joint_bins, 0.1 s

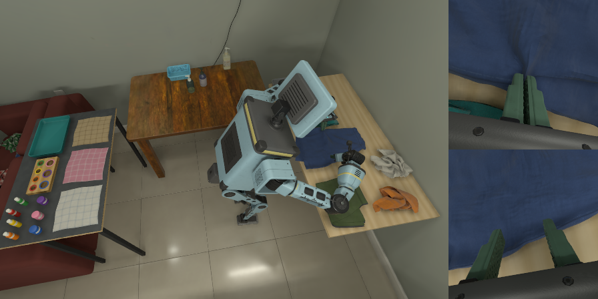R joints 97 31 -73 89 -87 68 -38, 554 -44 892, 1 57 -82, 100 0 1, 48. L joints 99 42 -75 85 -89 79 -50, 572 210 857, 0 -32 -95, -100 -1 0, 3. Torso joints 400. Base. Camera -223 -747 2207, 4 55 -83, 99 -13 -4

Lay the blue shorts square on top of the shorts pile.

128 128 128 128 128 128 128 112 128 130 129 129 130 128 126 4 128 128 128 128
